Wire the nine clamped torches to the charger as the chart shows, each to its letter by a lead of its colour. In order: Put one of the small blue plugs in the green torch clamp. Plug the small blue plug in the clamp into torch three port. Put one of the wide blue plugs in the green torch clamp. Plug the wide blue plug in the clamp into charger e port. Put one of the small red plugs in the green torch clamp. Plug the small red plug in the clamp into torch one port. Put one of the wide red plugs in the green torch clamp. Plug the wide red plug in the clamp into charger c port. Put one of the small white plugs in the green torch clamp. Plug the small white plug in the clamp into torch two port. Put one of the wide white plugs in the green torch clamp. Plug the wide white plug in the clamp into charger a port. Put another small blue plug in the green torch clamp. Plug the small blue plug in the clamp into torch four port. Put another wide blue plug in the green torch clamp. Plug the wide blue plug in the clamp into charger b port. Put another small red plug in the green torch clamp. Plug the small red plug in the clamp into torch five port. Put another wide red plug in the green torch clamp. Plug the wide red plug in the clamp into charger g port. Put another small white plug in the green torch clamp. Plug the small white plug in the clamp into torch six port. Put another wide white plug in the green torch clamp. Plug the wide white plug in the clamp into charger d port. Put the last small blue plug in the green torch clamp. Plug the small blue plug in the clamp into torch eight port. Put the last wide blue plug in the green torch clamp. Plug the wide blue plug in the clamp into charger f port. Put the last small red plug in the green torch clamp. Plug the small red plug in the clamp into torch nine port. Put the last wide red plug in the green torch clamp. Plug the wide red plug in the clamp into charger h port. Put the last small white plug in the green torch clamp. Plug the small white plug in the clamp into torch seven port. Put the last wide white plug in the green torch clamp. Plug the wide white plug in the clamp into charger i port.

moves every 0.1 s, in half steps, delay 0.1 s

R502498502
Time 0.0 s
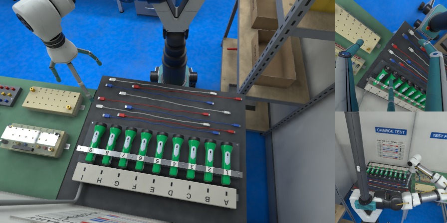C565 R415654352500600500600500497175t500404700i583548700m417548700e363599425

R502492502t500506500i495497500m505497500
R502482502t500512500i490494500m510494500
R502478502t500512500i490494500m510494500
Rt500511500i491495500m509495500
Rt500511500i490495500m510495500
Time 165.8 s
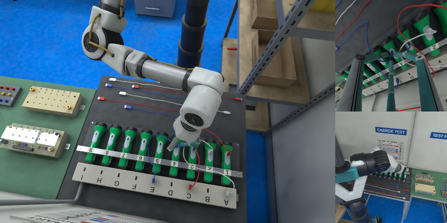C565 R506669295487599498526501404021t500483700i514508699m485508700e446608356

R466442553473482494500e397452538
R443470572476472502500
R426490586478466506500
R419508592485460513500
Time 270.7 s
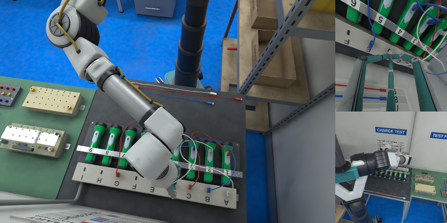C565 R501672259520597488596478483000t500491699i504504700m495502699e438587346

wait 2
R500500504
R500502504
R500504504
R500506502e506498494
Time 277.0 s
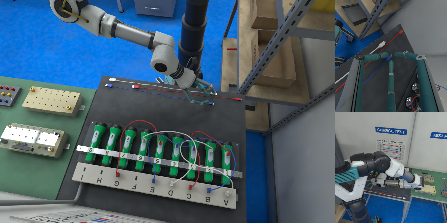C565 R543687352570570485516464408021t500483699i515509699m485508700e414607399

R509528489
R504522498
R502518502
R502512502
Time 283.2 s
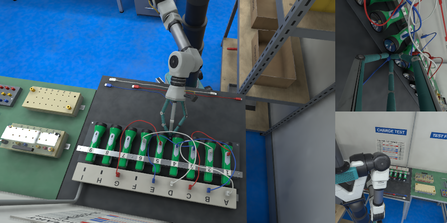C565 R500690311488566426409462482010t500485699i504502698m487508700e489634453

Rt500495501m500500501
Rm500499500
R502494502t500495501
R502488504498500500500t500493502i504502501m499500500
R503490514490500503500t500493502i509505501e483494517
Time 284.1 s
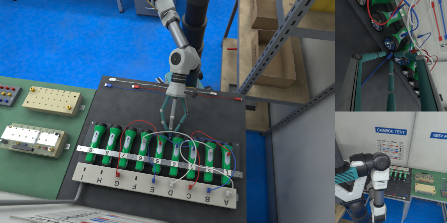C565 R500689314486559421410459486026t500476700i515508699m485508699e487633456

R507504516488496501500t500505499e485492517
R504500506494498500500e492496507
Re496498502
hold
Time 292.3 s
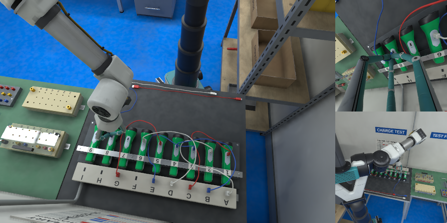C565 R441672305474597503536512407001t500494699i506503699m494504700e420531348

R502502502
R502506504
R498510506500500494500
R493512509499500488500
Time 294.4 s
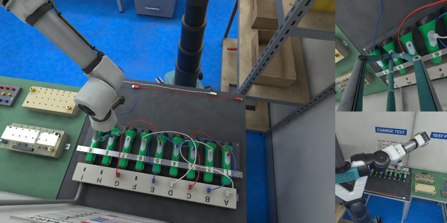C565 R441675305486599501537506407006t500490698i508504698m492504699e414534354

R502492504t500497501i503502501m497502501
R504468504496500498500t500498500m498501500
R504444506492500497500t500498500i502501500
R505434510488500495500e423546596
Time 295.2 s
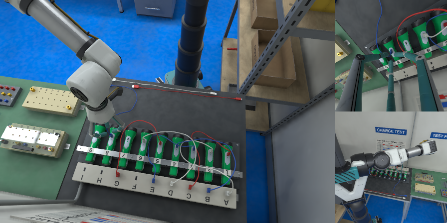C565 R442665306489599495538499407021t500483700i514509699m486508700e400546372

R497460560478486500500
R489472593476478504500e484638690
R483488620475472508500e504636714
R482504632481468513500e526628715
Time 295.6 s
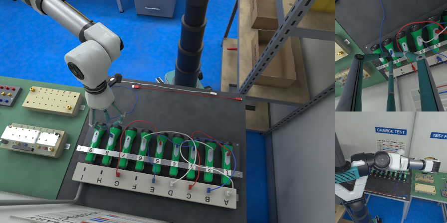C565 R443659314492598482546488412025t500481700i516510699m484509700e395575404

R482516634487466519500e545612699
R487522623500466524500e552592659
R490526609510468527500e544562607
R493528595518470531500e520524551
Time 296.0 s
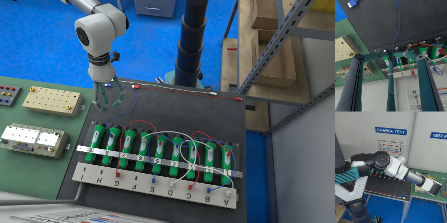C565 R440661334487596474562487423025t500481700i516510699m484509700e402591431

R494530587525472534500
R496530583527472536500
R496530581529472536500
R498530580529472536500
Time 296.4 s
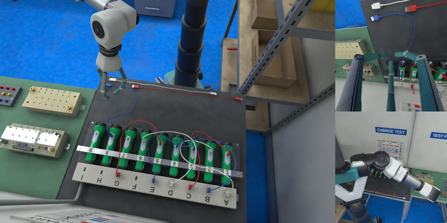C565 R438665347476595482573505432025t500481700i516510699m484509700e401590433

R498532580531474536500
R498532580531474536500
R496532579531474536500e491486429
R497524564524478528500e494488440
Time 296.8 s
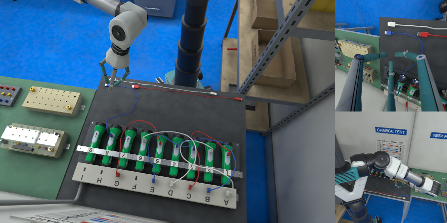C565 R436670360460591492579530446025t500481700i516510699m484509700e399587425

R497514542515486519500e495490460
hold
hold
hold
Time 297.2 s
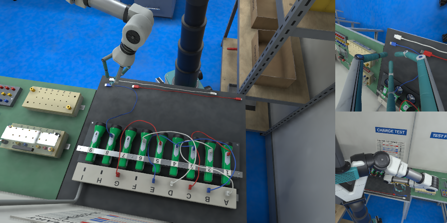C565 R435673368449586496579545457025t500481700i516510699m484509700e398587417

hold
hold
hold
R504498500
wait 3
R497506510507494508500
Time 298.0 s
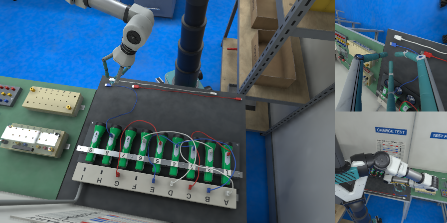C565 R435673368449586497578545458025t500481700i516510699m484509700e398587417

R492514521513486517500
R486522527518482523500
R486528527522480524500
R486538521526484524500
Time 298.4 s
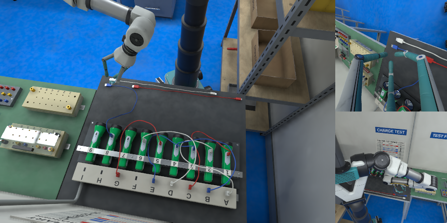C565 R433675371444583498577552464025t500481700i516510699m484509700e399588414

R489548515530488522500
R492556507534494522500e536550451
R494558502534496520500e532532423
R496542498525498514500e521514426
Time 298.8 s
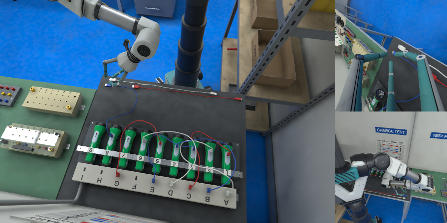C565 R431681374434575505572566479025t500481700i516510699m484509700e404596410

hold
hold
hold
hold
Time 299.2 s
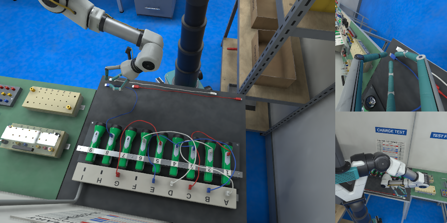C565 R429687374429569513568572487025t500481700i516510699m484509700e407599401

hold
R490512501500488500500
R478524500502478500500
R476530502502476500500
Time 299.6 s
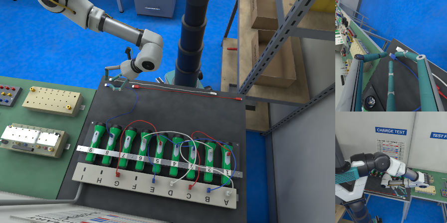C565 R429687374429570511569572489025t500481700i516510699m484509700e407598401

R484526501
R494522500
R500520500
hold
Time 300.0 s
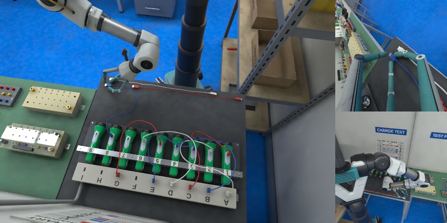C565 R426692373428569505569572495023t500481700i515507699m484509700e406597401

Rm500501500
Rt500503500i499505502m503501500
Rt500505500i497503502m504500501
Rt500505500i497503502
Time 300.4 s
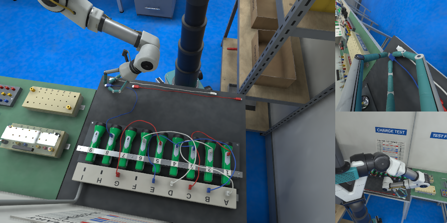C565 R426693373428570505569572496019t500483700i513503698m484506699e406597401

Rt500505500i500505501m505500500
Rt500505500m500503500
Rt500505500
Rt500505500
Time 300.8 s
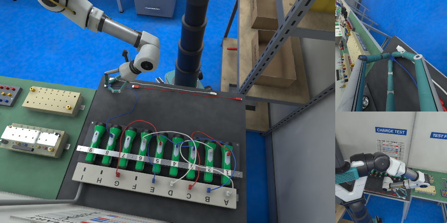C565 R426693373428570505569572495011t500491700i512502698m486505699e406597401

Rt500505500
Rt500505500
Rt500503499i496502500m505500499
Rt500505497i491499498m510497497
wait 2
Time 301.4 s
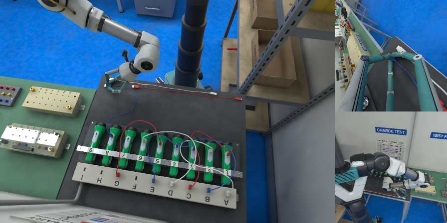C565 R426693373428570505569572495007t500496698i511502698m486505699e406597401

R500494504i492500498m509498498
R500484502498498500500t500503499
R500474498500488500500m510498497
R499466492500476500500t500501500
R499468482500464500500i491499497m511497497
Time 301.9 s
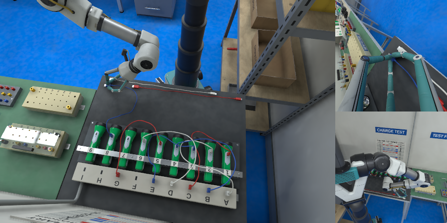C565 R426691373428570503570572497006t500498698i511503699m486505699e405595400

R498472474500456502500m510497497
R495480464500452502500
R493484458500450502500m510498497
R493488456498450500500
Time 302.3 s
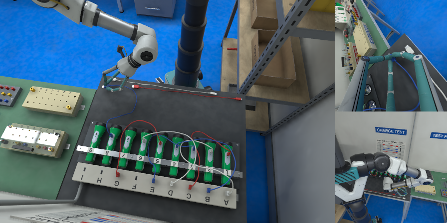C565 R425687369429569489569572511006t500497698i511502699m486505699e402590398

R491488455500448500500i490499497
R491490455500448500500
R490490453500448500500
R490492453500450500500
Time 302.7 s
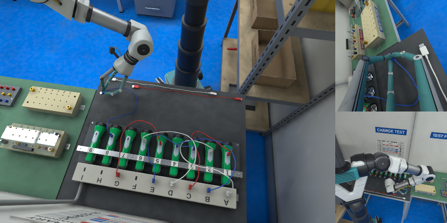C565 R424686360434569470563572529006t500497698i511503699m486505699e400583394

R490492453500450500500
R488494453500450500500
R488498451500448500500
R486500449498448500500
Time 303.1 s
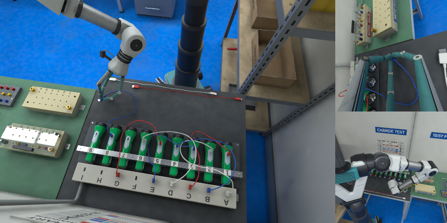C565 R423685351445569454553572545006t500497698i511503699m486505699e397574390

R488504447500448498500
R486504447500448500500
R486506445500448500500
R486506447500450500500i489499496
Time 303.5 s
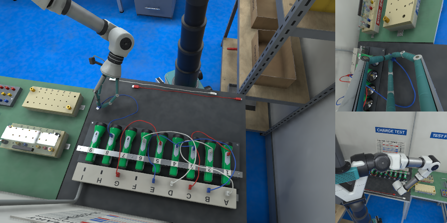C565 R422685342460569440539572557006t500497698i511503699m486505699e396564386

R486506445500450500500
R486506445500450500500i489500497m511499497
R486506447500450500500i490500497
R489504463502464500500t500503499i491500498m510498497
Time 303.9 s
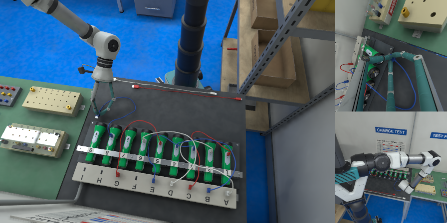C565 R420687332477569431522573565006t500497698i510503698m486506699e396557382

R495500480502478500500i492499498m509497497
R500498494t500502499
hold
hold
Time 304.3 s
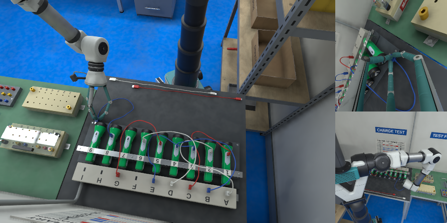C565 R419688327488569429511572568005t500499698i511503699m487506699e397553380

Rt500502500i491497497m507498498
hold
Rt500501500i493498498m506499499
R504498498500502504500t500499500i494499498m505499499
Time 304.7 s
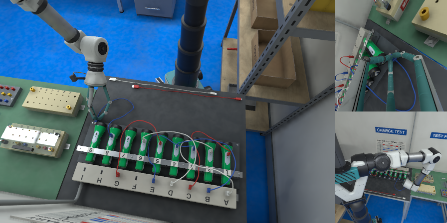C565 R419688327489569429511572568002t500500698i510504699m489504698e397553380

R504500494503504512500
R505504490506506522500t500499500i495499498m503500499
R505504488508508527500
R505506490508508525500
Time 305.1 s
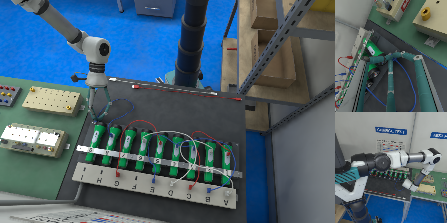C565 R419688326484570430508572569003t500499698i510504699m489504698e396554381

R503508492m504500499
R501508492503502510500t500499500
R502506494t500493501i499502499m500502500
Rt500486502i504505500m496504501
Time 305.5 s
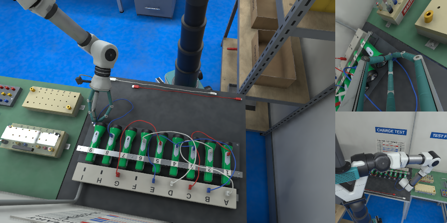C565 R419690325475570433503570572003t500499698i510504699m489504698e396559382

Rt500485502i506506501m495505501
Rt500489501i506506502m495504501
Rt500493500i505505501m498502500
Rt500496500m498502501
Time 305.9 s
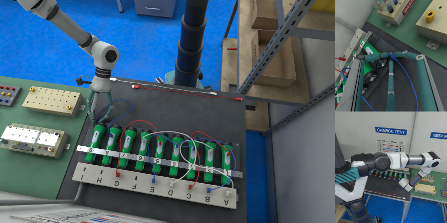C565 R419690324474570433502570572022t500483700i516508699m485508699e396560383

Rt500497500i500500499m497502501
R502494502i499499500m497503501
R502488504t500502499i496497499m501500500
R501486508494498496500t500508498i492495498m508496498
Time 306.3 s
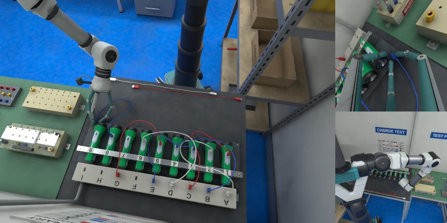C565 R419690324474570433502570572026t500479699i517510699m485508699e396560383

R499492518481496491500i492495497
R498502528467492484500t500506499i494497498
R499510536458490479500t500496502i505503502m493504502
R499512536460490479500
